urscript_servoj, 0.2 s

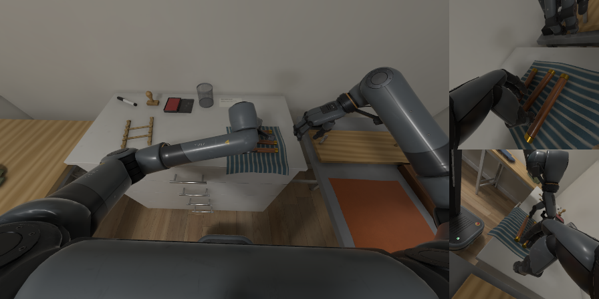R joints 20 63 -6 107 103 -92 -58, 492 -295 968, 0 0 -100, -1 100 0, 43, tips 17 17 124, 26 77 125, 6 76 124, -13 40 67. L joints 48 24 -62 110 24 -82 57, 516 -94 920, 1 1 -100, -91 41 0, 42, tips 17 -17 123, 26 -76 124, 6 -76 124, -13 -41 66. Torso joints 650. Base. Head 2 55. Camera 122 2 1394, 57 2 -82, 3 -100 0
servoj([0.3477, 1.1002, -0.0991, 1.8756, 1.8003, -1.6120, -1.0117]) # right
rq_move(140) # right
set_thumb([0.017, 0.017, 0.124]) # right
set_index([0.026, 0.077, 0.125]) # right
set_middle([0.006, 0.076, 0.124]) # right
set_ring([-0.013, 0.040, 0.067]) # right
servoj([0.8462, 0.4172, -1.0868, 1.9145, 0.4121, -1.4390, 1.0033]) # left
rq_move(143) # left
set_thumb([0.017, -0.017, 0.123]) # left
set_index([0.026, -0.076, 0.124]) # left
set_middle([0.006, -0.076, 0.124]) # left
set_ring([-0.013, -0.041, 0.066]) # left
set_torso([0.650])
set_base([0.000, 0.000, 0.0000])
set_head([0.0324, 0.9589])

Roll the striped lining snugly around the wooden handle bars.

rq_move(141) # right
set_middle([0.006, 0.077, 0.125]) # right
set_ring([-0.013, 0.039, 0.067]) # right
servoj([0.8552, 0.4778, -1.0512, 1.9111, 0.5297, -1.3277, 0.8236]) # left
rq_move(142) # left
set_thumb([0.017, -0.018, 0.123]) # left
set_index([0.027, -0.077, 0.124]) # left
set_middle([0.006, -0.075, 0.124]) # left
